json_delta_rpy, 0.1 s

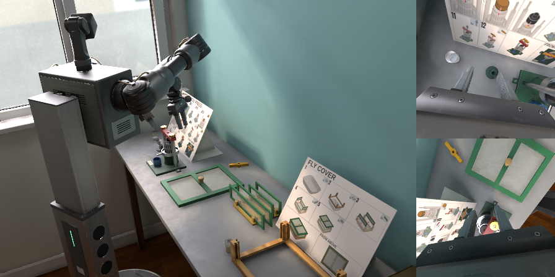R 478 -98 249, 4 -18 -98, -98 -19 -1, 40. L 603 223 134, 38 -20 -90, -45 -89 1, 52. Base. Camera -925 -1328 1002, 72 56 -41, 58 -81 -7

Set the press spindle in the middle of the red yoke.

{"right": {"position": {"x": 3.8, "y": -10.1, "z": 2.6}, "rotation": {"roll": -1.5, "pitch": -0.8, "yaw": 3.4}}, "left": {"position": {"x": -1.3, "y": -4.0, "z": -1.5}, "rotation": {"roll": 0.6, "pitch": 2.1, "yaw": 3.8}}}
